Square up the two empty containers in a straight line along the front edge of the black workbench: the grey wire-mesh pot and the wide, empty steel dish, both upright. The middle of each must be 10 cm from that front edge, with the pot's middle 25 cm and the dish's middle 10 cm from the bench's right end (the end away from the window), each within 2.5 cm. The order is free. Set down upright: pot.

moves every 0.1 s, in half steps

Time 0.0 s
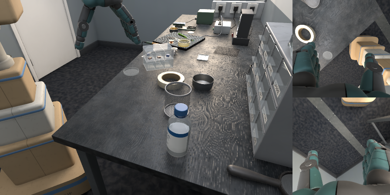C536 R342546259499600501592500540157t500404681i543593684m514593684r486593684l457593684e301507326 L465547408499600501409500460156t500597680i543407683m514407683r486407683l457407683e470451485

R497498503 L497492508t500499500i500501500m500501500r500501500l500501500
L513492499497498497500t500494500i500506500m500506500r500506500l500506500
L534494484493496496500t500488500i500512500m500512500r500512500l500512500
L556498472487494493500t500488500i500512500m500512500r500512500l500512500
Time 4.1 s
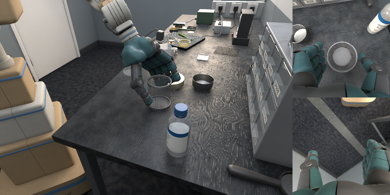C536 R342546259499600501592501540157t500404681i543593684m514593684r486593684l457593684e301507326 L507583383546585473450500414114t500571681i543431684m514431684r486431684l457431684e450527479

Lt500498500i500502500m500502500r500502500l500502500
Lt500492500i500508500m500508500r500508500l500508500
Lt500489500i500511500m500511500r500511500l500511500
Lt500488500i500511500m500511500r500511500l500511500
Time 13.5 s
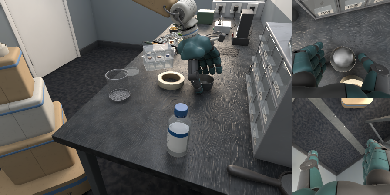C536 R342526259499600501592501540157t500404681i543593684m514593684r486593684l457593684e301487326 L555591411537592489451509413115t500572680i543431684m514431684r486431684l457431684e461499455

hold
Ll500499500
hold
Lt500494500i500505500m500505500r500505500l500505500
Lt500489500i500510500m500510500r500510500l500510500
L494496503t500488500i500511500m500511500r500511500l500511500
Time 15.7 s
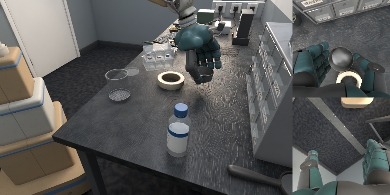C536 R342526259499600501592501540157t500404681i543593684m514593684r486593684l457593684e301487326 L551582408536592487447508415077t500552680i543450684m514450684r486450684l457450684e462497464

L474482484500508500500
L450470465501518499500
L435472455501524499500
L429484452500526500500
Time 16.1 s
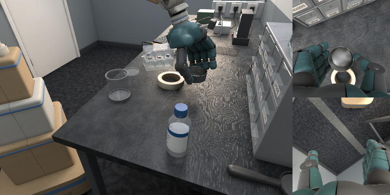C536 R342526259499600501592501540157t500404681i543593684m514593684r486593684l457593684e301487326 L541577400535592483436509423077t500552680i543450684m514450684r486450684l457450684e460498469

L426496449500530503500
L423500449500532503500
L420502454500534500500
L419502458500534500500
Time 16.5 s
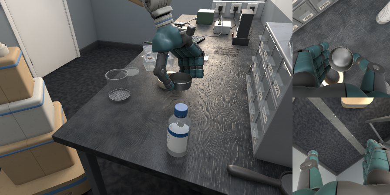C536 R342526259499600501592501540157t500404681i543593684m514593684r486593684l457593684e301487326 L525579390529592475420510441077t500552680i543450684m514450684r486450684l457450684e456502471

L417500463499536501500
L417500465499536501500
L417500468499536501500
L416500467500536503500
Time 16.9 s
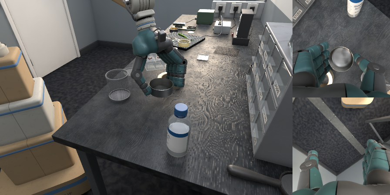C536 R342526259499600501592501540157t500404681i543593684m514593684r486593684l457593684e301487326 L507579382521592468407509464077t500552680i543450684m514450684r486450684l457450684e452507474

L416500467501536501500
L416498467500536500500
L416498467499534501500
L416498467500534503500
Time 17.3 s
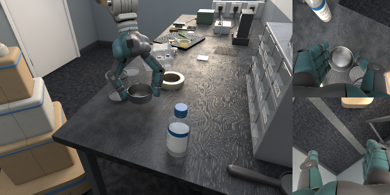C536 R342526259499600501592501540157t500404681i543593684m514593684r486593684l457593684e301487326 L489580374512592464401509490077t500552680i543450684m514450684r486450684l457450684e446512473

L417498465500532503500
L417500465500530500500
L419504464500526500500
L417506463499524501500
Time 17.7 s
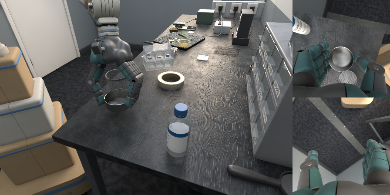C536 R342526259499600501592501540157t500404681i543593684m514593684r486593684l457593684e301487326 L472581366504592462401509512077t500552680i543450684m514450684r486450684l457450684e438520469

L422512464499520501500
L429520469501514501500
L444528473501508501500
L458532482
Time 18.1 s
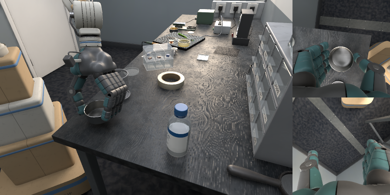C536 R342526259499600501592501540157t500404681i543593684m514593684r486593684l457593684e302487326 L458587359500593462403509521077t500552680i543450684m514450684r486450684l457450684e427527462

L476532492
L487524498
L496512501
hold
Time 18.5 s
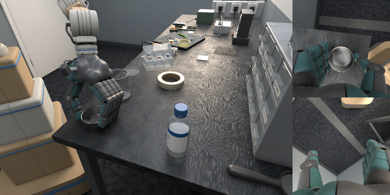C536 R341526259499600501592501540157t500404681i543593684m514593684r486593684l457593684e302487326 L456591358501593462403510521077t500552680i543450684m514450684r486450684l457450684e422530460

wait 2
Li500501500m500501500r500501500
L497502503t500499500l500501500
Lt500501500i500499500m500499500r500499500l500499500
Lt500502500i500498500m500498500r500498500l500498500
Lt500502500i500497500m500497500r500497500l500497500
L499498501t500503500i500497500m500497500r500497500l500497500
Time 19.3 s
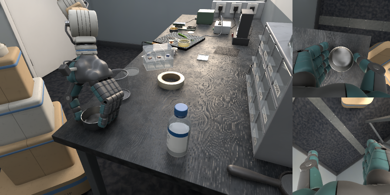C536 R342526259499600501592501540157t500404681i543593684m514593684r486593684l457593684e302486326 L456591358501593462403510521079t500554680i543449684m514449684r486449684l457449684e422530459

L500480503t500507500i500494500m500494500r500493500l500493500
L501456504t500512500i500489500m500489500r500489500l500487500
L500434506t500516500i500485500m500485500r500485500l500484500
L497424508t500515500i500487500m500487500r500487500
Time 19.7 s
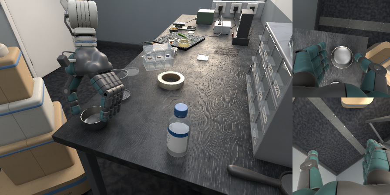C536 R342526259499600501592501540157t500404681i543593684m514593684r486593684l457593684e302487326 L456583359500593462403509521098t500562681i543439684m514439684r486439684l457439684e425528461

L497428508i500492500m500492500r500492500
L498436507
L500446508
L500456508
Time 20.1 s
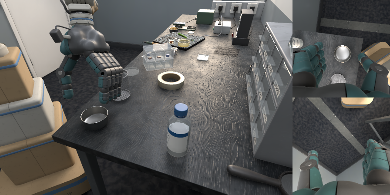C536 R342526259499600501592501540157t500404681i543593684m514593684r486593684l457593684e302487326 L456570360500592462402509520115t500572681i543431684m514431684r486431684l457431684e432524464

L497474506
hold
hold
hold
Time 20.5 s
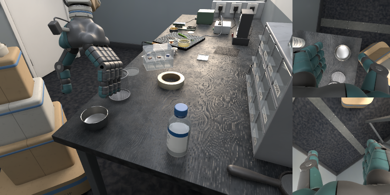C536 R342526259499600501592501540157t500404681i543593684m514593684r486593684l457593684e302487326 L456567361500593462403508521115t500572681i543431684m514431684r486431684l457431684e434523464

L499496501
hold
hold
hold
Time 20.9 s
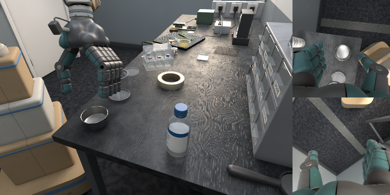C536 R342526259499600501592501540157t500404681i543593684m514593684r486593684l457593684e302487326 L456567361500593462403508521115t500572681i543431684m514431684r486431684l457431684e434523464

hold
hold
hold
hold
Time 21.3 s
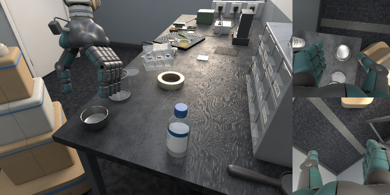C536 R342526259499600501592501540157t500404681i543593684m514593684r486593684l457593684e302487326 L456567361500593462403508521115t500572681i543431684m514431684r486431684l457431684e434523464

done
